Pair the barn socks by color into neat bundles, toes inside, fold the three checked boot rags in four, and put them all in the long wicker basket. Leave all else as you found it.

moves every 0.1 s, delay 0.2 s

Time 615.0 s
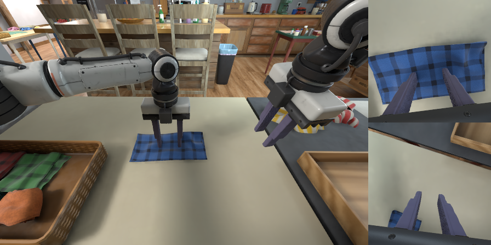C540 R553567315500598521517521404036e615498260 L488595331500600500600500503056e422526295 E500540

hold
L500503500500500500495
hold
L500503500500500500495
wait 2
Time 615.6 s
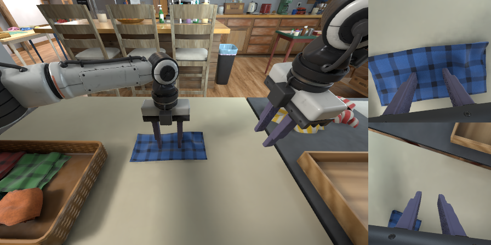C540 R553567315500598521517521404036e615498260 L488595331500600500600500503055e422526295 E500540

hold
L499503500499500500495
hold
hold
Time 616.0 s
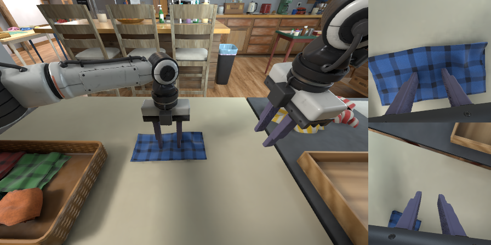C540 R553567315500598521517521404036e615498260 L488595331500600500600500503046e422526295 E500540

L500503500500500500495
hold
hold
L500503500500500500494
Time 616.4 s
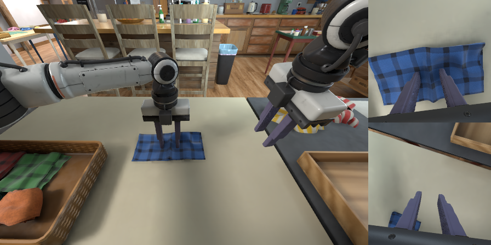C540 R553567315500598521517521404036e615498260 L488595331500600500600500503041e422526295 E500540

hold
hold
L499503500500500500495
hold
